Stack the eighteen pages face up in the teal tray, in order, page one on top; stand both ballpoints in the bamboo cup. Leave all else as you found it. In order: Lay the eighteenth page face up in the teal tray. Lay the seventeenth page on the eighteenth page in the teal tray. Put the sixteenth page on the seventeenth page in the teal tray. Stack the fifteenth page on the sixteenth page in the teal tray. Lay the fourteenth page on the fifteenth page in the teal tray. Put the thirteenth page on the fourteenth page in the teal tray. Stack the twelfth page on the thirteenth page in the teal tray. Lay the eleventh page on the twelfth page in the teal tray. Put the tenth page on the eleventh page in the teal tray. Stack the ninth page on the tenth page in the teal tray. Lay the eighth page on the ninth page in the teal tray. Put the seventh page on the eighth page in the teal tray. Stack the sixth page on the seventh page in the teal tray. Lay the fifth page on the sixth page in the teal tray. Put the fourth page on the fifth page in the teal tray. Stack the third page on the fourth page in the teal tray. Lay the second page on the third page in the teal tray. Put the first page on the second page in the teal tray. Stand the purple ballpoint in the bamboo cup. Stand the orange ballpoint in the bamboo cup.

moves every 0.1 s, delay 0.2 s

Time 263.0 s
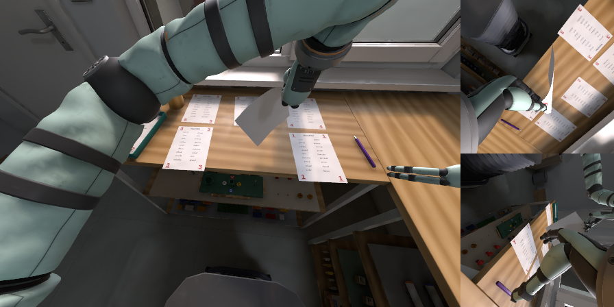C553 R604582290506582557401500511081t513481599i517598599m503598600e632562195 L529548325513550586508413550000t513465606i515457605m505463558e461532298 E506536

hold
hold
hold
hold
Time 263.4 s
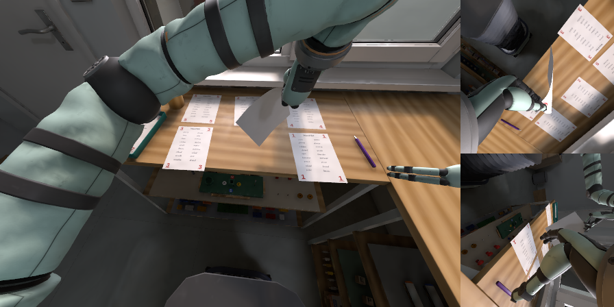C553 R604582290506582557401500511081t513481599i517598599m503598600e632562195 L529548325513550586508413550000t513465606i515457605m505463558e461532298 E506536

hold
hold
B502502502
B508510510
B516521521
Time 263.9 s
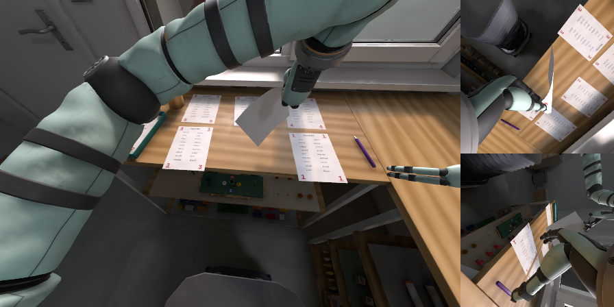C553 R604582291506582557401500511081t513481599i517598599m503598600e632562195 L529548325513550586508413549000t513465606i515457605m505463558e461532298 E506536

B524532532
B530540540
B533545545
B534546547
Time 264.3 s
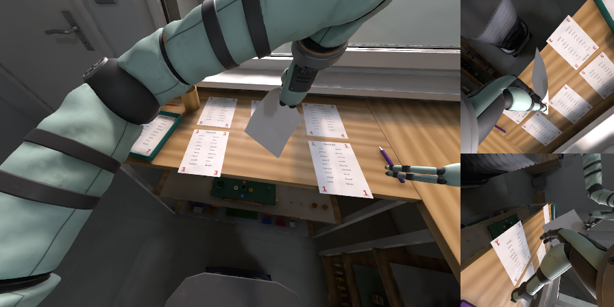C553 R603583291506582557401500511081t513481599i517598599m503598600e632562193 L528549326513550586508413549000t513465606i515457605m505463558e463533298 E506536

B532544545
B529539539
B523530530
Lt500492497 B515519520
